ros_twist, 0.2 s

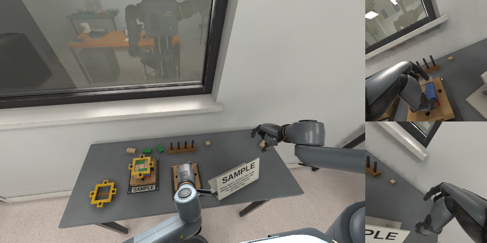R 449 -403 995, 0 0 -100, 100 -1 0, 41, tips 17 7 124, 27 85 125, 6 44 75, -13 40 66. L 396 -84 874, 25 -22 -94, -96 -15 -23, 34, tips 17 -11 123, 27 -81 125, 6 -44 74, -13 -40 67. Base. Camera 129 -11 1517, 68 -9 -72, -13 -99 0

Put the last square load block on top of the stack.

right_twist: {linear: {x: 0.055, y: 0.070, z: -0.013}, angular: {x: 0.01, y: 0.04, z: -0.12}}
right_gripper: {position: 0.038}
right_thumb: {thumb_x: 0.000, thumb_y: 0.007, thumb_z: 0.000}
right_index: {index_x: -0.001, index_y: -0.011, index_z: 0.000}
right_middle: {middle_x: 0.000, middle_y: 0.000, middle_z: 0.000}
right_ring: {ring_x: 0.000, ring_y: 0.000, ring_z: 0.000}
left_twist: {linear: {x: -0.011, y: 0.000, z: 0.035}, angular: {x: 0.00, y: 0.00, z: 0.00}}
left_gripper: {position: 0.040}
left_thumb: {thumb_x: 0.000, thumb_y: 0.000, thumb_z: 0.000}
left_index: {index_x: 0.000, index_y: 0.000, index_z: 0.000}
left_middle: {middle_x: 0.000, middle_y: 0.000, middle_z: 0.000}
left_ring: {ring_x: 0.000, ring_y: 0.000, ring_z: 0.000}
cmd_vel: {linear: {x: 0.000, y: 0.000}, angular: {z: 0.00}}
